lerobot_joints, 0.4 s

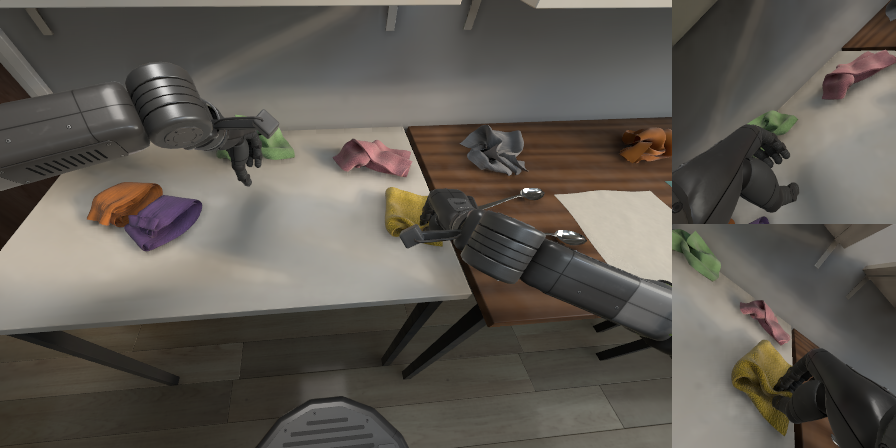R joints 51 58 -51 136 -161 84 -110, 483 -230 34, 28 -3 -96, 96 -10 28, 1, tips 16 37 125, 22 53 126, 3 53 126, -13 47 121, -28 49 109. L joints 108 40 -94 104 62 -68 61, 583 117 113, 5 -1 -100, -98 18 -5, 36, tips 15 -22 125, 21 -72 126, 4 -72 125, -12 -73 121, -27 -75 109. Torso joints 175. Base. Head -5 42. Camera 163 -8 468, 61 -6 -79, -9 -100 1
{"right_j1.pos": 51.2, "right_j2.pos": 58.1, "right_j3.pos": -51.3, "right_j4.pos": 135.7, "right_j5.pos": -160.7, "right_j6.pos": 84.3, "right_j7.pos": -110.5, "right_grip.pos": 1, "right_thumb_x.pos": 15.9, "right_thumb_y.pos": 36.7, "right_thumb_z.pos": 124.9, "right_index_x.pos": 21.9, "right_index_y.pos": 53.1, "right_index_z.pos": 126.4, "right_middle_x.pos": 3.3, "right_middle_y.pos": 52.9, "right_middle_z.pos": 126.4, "right_ring_x.pos": -12.9, "right_ring_y.pos": 47.0, "right_ring_z.pos": 121.3, "right_little_x.pos": -27.6, "right_little_y.pos": 49.2, "right_little_z.pos": 108.7, "left_j1.pos": 108.2, "left_j2.pos": 39.6, "left_j3.pos": -93.7, "left_j4.pos": 104.3, "left_j5.pos": 62.0, "left_j6.pos": -68.0, "left_j7.pos": 61.2, "left_grip.pos": 37, "left_thumb_x.pos": 14.8, "left_thumb_y.pos": -21.6, "left_thumb_z.pos": 124.5, "left_index_x.pos": 21.2, "left_index_y.pos": -72.1, "left_index_z.pos": 125.7, "left_middle_x.pos": 4.1, "left_middle_y.pos": -72.3, "left_middle_z.pos": 125.1, "left_ring_x.pos": -12.3, "left_ring_y.pos": -73.1, "left_ring_z.pos": 121.3, "left_little_x.pos": -27.3, "left_little_y.pos": -74.7, "left_little_z.pos": 109.4, "t1.pos": 174.6, "forward.pos": 0.0, "left.pos": 0.0, "turn_left.pos": 0.0, "pan.pos": -5.0, "tilt.pos": 41.9}

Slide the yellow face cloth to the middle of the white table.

{"right_j1.pos": 51.8, "right_j2.pos": 57.8, "right_j3.pos": -51.1, "right_j4.pos": 135.8, "right_j5.pos": -160.1, "right_j6.pos": 85.2, "right_j7.pos": -110.6, "right_grip.pos": 0, "right_thumb_x.pos": 19.0, "right_thumb_y.pos": 68.7, "right_thumb_z.pos": 110.3, "right_index_x.pos": 18.8, "right_index_y.pos": 32.7, "right_index_z.pos": 117.0, "right_middle_x.pos": 4.6, "right_middle_y.pos": 42.0, "right_middle_z.pos": 120.6, "right_ring_x.pos": -12.8, "right_ring_y.pos": 46.6, "right_ring_z.pos": 121.1, "right_little_x.pos": -27.5, "right_little_y.pos": 49.2, "right_little_z.pos": 108.7, "left_j1.pos": 108.2, "left_j2.pos": 39.6, "left_j3.pos": -93.7, "left_j4.pos": 104.3, "left_j5.pos": 62.0, "left_j6.pos": -68.0, "left_j7.pos": 61.2, "left_grip.pos": 37, "left_thumb_x.pos": 14.9, "left_thumb_y.pos": -21.4, "left_thumb_z.pos": 124.5, "left_index_x.pos": 21.1, "left_index_y.pos": -71.8, "left_index_z.pos": 125.6, "left_middle_x.pos": 4.2, "left_middle_y.pos": -72.3, "left_middle_z.pos": 125.1, "left_ring_x.pos": -12.3, "left_ring_y.pos": -73.2, "left_ring_z.pos": 121.2, "left_little_x.pos": -27.2, "left_little_y.pos": -74.9, "left_little_z.pos": 109.4, "t1.pos": 174.6, "forward.pos": 0.0, "left.pos": 0.2, "turn_left.pos": 0.0, "pan.pos": -5.0, "tilt.pos": 41.9}
